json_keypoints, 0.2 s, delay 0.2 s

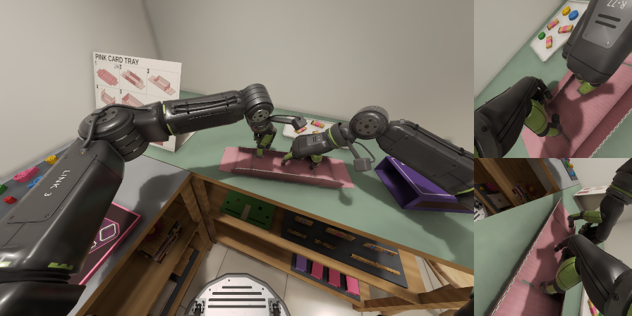R 457 -205 815, 21 -6 -98, 20 98 -1, 52, tips 13 2 124, 12 95 124, 6 44 73, -10 41 65, -21 39 59. L 500 -96 834, -12 6 -99, -87 48 14, 23, tips 16 -19 107, 17 -71 108, 6 -43 74, -10 -40 66, -21 -39 60. Base. Head 0 45. Camera 100 -1 1206, 71 0 -70, 0 -100 0
{"right": {"points": [432.6, -198.5, 932.1, 450.1, -240.3, 815.3, 464.4, -170.0, 814.3], "thumb": [13.2, 2.3, 124.3], "index": [12.2, 94.6, 124.4], "middle": [6.5, 43.5, 72.8], "ring": [-9.6, 40.8, 64.6], "little": [-20.9, 38.9, 59.0]}, "left": {"points": [514.3, -103.0, 952.4, 481.2, -85.3, 836.5, 518.0, -105.8, 830.6], "thumb": [16.2, -19.4, 106.7], "index": [16.8, -70.5, 107.8], "middle": [6.2, -43.5, 74.4], "ring": [-10.0, -40.3, 66.2], "little": [-21.3, -39.2, 59.8]}, "base": [0.0, 0.0, 0.000], "head": [0.000, 0.784]}

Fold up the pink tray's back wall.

{"right": {"points": [434.5, -196.4, 914.6, 448.6, -244.0, 799.4, 463.4, -172.4, 794.9], "thumb": [15.1, 0.5, 124.3], "index": [15.4, 92.5, 125.4], "middle": [6.5, 43.5, 72.5], "ring": [-9.6, 40.9, 64.1], "little": [-21.0, 39.3, 58.5]}, "left": {"points": [520.6, -100.2, 989.4, 487.7, -80.9, 873.3, 526.5, -105.5, 867.5], "thumb": [16.2, -17.9, 106.7], "index": [16.0, -73.6, 107.6], "middle": [6.2, -43.5, 74.7], "ring": [-9.9, -40.3, 66.5], "little": [-21.1, -38.8, 59.6]}}
